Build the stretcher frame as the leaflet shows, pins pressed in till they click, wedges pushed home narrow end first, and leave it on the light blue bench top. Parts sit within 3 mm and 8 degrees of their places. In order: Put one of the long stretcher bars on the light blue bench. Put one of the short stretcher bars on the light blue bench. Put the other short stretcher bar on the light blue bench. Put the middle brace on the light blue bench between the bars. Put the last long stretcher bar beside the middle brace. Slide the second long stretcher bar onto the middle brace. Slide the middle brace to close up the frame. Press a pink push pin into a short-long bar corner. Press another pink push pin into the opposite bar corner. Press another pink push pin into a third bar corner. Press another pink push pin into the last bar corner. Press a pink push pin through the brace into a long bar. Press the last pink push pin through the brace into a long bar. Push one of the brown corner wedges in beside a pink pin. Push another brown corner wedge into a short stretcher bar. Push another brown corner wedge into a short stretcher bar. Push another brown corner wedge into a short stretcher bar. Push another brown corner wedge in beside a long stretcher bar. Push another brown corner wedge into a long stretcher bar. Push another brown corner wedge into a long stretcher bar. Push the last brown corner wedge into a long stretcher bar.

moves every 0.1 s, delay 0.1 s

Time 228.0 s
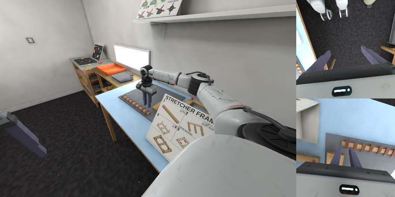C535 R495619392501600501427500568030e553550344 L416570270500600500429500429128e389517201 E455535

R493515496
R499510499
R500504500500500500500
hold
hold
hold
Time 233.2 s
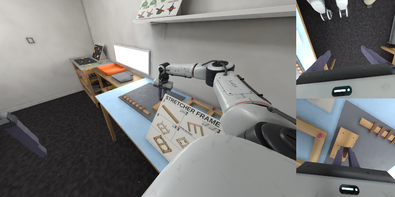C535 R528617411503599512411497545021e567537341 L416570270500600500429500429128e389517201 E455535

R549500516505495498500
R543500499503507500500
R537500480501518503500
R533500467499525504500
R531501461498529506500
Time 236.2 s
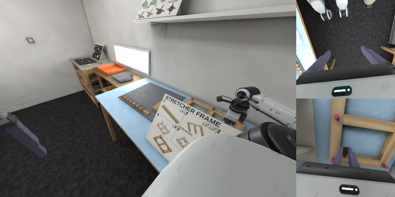C535 R607626342500600500574500567021e621558268 L416570270500600500429500429128e389517201 E455535

R500515500500499500500
R500520501e499506500
R500518501e499504502
R500512500e500499503
R502506498e502492498
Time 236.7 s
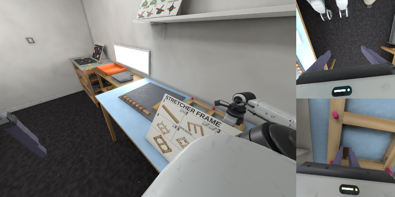C535 R607634342500600500573500568021e620560269 L416570270500600500429500429128e389517201 E455535

R504503496e502491497
R506500493e502491494
R507500492e502490493
R507500492e502490492
R507500492e501492495
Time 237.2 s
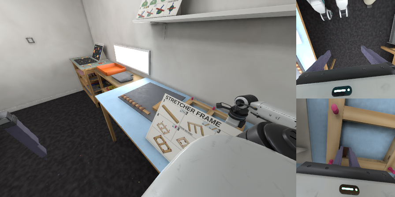C535 R610636340500600500573500568021e621555267 L416569270500600500429500429128e389517201 E455535

R506500493500500500507e501491495
R505500495e501491497
Re501493498
R501500499
hold
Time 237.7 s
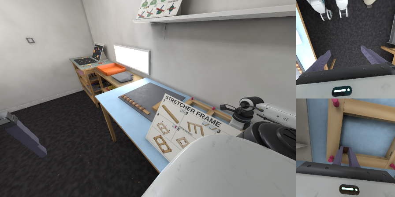C535 R613636337500600500573500568021e622551264 L416570270500600500429500429128e389517201 E455535

hold
hold
R500500500500500500510
R500500500500500500506
hold
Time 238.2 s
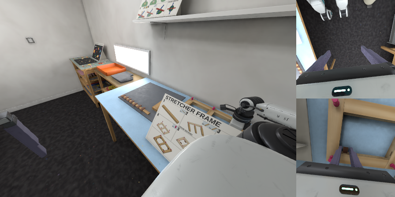C535 R613636337500600500573500568031e622550264 L416569270500600500429500429128e389517201 E455535

hold
hold
hold
hold
R500499500e501494501
R500494500e501488504
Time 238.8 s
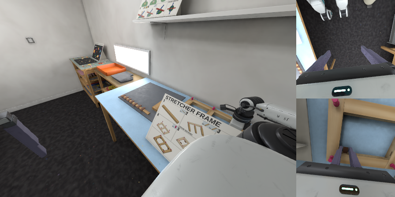C535 R613636337500600500573500568027e622550264 L416569270500600500429500429128e389517201 E455535

R499488500e501485502
R500482500e501487498
R500476500e500493498
R500474500500499500503
R500479500
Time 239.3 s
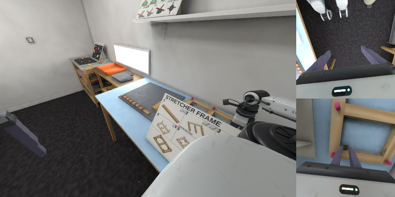C535 R613627337500600500573500568027e623544264 L416569270500600500429500429128e389516201 E455535

R500486499499500500500
R500491501
hold
hold
hold
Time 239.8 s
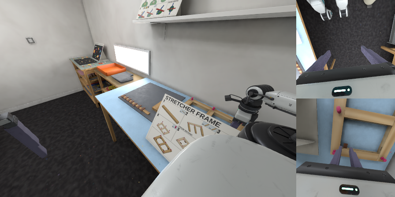C535 R613621337500600500573500568030e623542263 L416570270500600500429500429128e389517201 E455535

hold
R500500500
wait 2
B503500500
B510500499
B519500498
B529500496
B538500495
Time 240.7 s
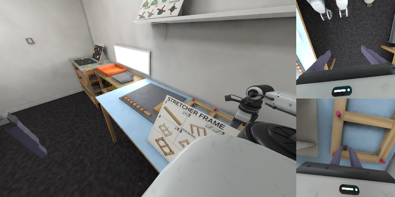C535 R612621337500600500573500568030e623542263 L416570270500600500429500429128e390517200 E455535

B546500495
B553500494
B559499493
B563499492
B566499492
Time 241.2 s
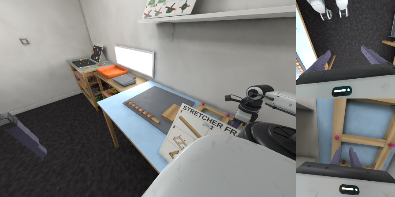C535 R613621337500600500573500568030e625542261 L416570270500600500429500429128e392517199 E455535

B567500492
B567500492
B566500492
B563499493
B557499493
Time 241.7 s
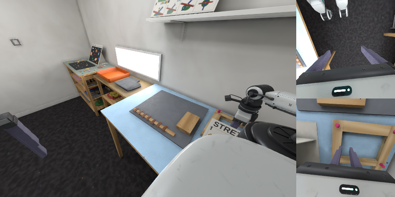C535 R613621337500600500573500568030e625542261 L416570270500600500429500429128e392517199 E455535

B551500494
B544500495
B537500496
B528500496
B518500498
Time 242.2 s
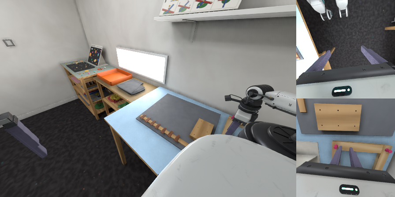C535 R613621337500600500573500568030e624542262 L416570270500600500429500429128e391517200 E455535

B508500499
hold
hold
hold
hold
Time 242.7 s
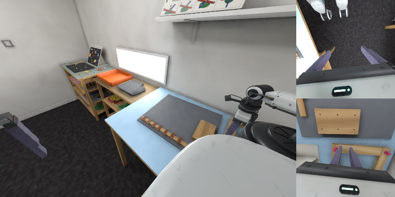C535 R613621337500600500573500568030e622542264 L416570270500600500429500429128e389517202 E455535

hold
hold
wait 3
R501500499
hold
hold
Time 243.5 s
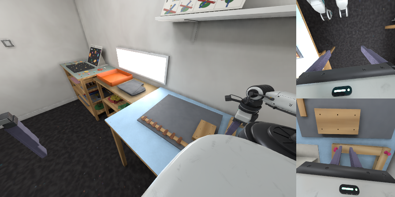C535 R613621337500600500573500568030e623542263 L416570270500600500429500429128e389517201 E455535

hold
R497500500500501500500
R492500500500504500500
R478500500500512500500
R463501500500519500500
R451501501500526500500e500505514
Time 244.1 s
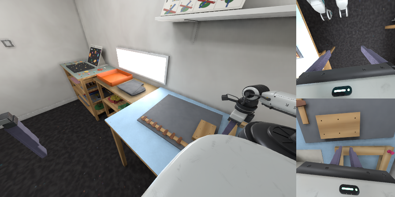C535 R608621337500600500579500562030e623542264 L416570270500600500429500429128e389517201 E455535

R443501501500530500500
R440501501500532500500
R439501500500532501500e496505535
R439501500500533501500e493507541
R439501500500533501500e489506547
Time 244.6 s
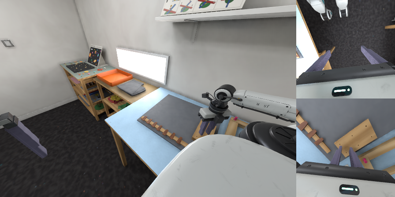C535 R578622337501600500599500512030e622544277 L416570270500600500429500429128e389517201 E455535

R439501500500533500500e485504552
R440500501500532501500
R443501501500531501500
R449503500500528501500
R464506500500520501500
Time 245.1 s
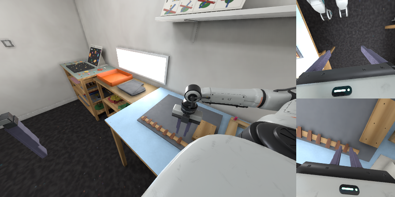C535 R542623337501600500586499449030e612545306 L416570270500600500429500429128e389517201 E455535

R480507500500511501500
R491505500500505501500
hold
hold
hold
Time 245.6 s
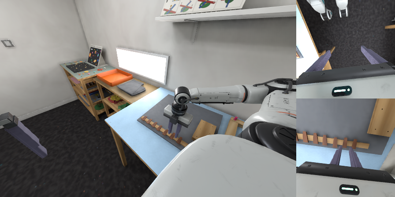C535 R534625337500600500577500437030e605543316 L416570270500600500429500429128e389517201 E455535

hold
R500502501
R499506501
R499512502500501500500
R499517502
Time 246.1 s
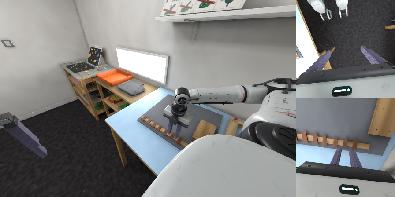C535 R534627337500600500577500436030e605543316 L416570270500600500429500429128e389517201 E455535

R498517501
R499514501
R500510501
R500507501
hold
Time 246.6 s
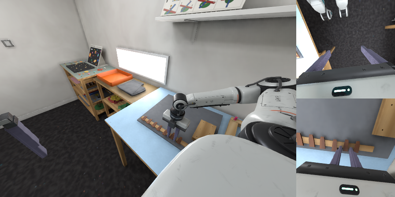C535 R534634338500600500577500436030e603543319 L416570270500600500429500429128e389517201 E455535

hold
R500501500500500500470
hold
hold
hold
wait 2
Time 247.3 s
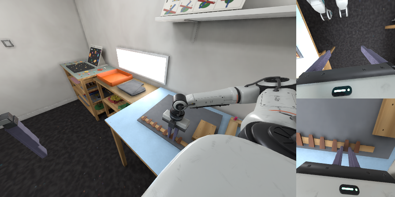C535 R534635338500600500577500436021e602543320 L416570270500600500429500429128e389517201 E455535

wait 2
R500500500
R500497500
R502491500
R506485500500498500500
R517484502500493500500
R530486504500489500500e521506470
R544491505500485500500
